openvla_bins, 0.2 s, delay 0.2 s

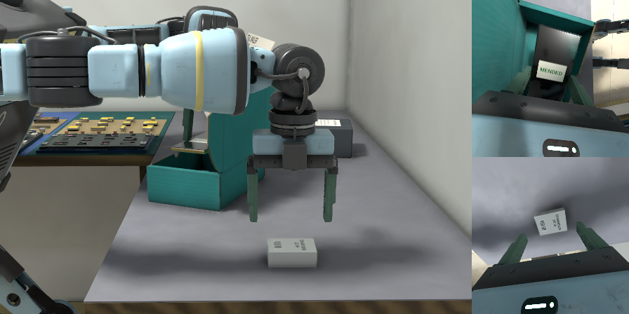R 80 81 896, 0 97 25, 100 0 0, 97. L -59 -41 1228, -9 100 2, -92 -10 39, 73. Base. Camera 383, 0 -97 -26

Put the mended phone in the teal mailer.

128 128 128 128 128 128 225 128 140 131 128 128 128 163 128 128 128
